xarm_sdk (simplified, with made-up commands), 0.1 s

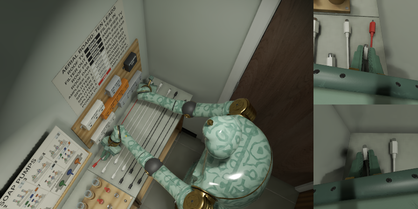R 653 -333 16, 19 -69 -70, -96 -27 1, 14. L 651 218 19, 19 68 -71, 97 -26 2, 14. Base. Camera 171 392 1593, 22 -36 -91, -87 -49 -2
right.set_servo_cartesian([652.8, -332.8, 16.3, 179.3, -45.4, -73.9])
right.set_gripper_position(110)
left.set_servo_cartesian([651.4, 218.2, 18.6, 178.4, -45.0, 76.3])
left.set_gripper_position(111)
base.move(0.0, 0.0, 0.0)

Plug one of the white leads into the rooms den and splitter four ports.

right.set_servo_cartesian([643.2, -331.2, 33.5, 179.1, -45.0, -71.7])
right.set_gripper_position(2)
left.set_servo_cartesian([640.2, 218.2, 31.8, 179.3, -44.8, 73.6])
left.set_gripper_position(0)
base.move(0.1, -0.3, 0.0)
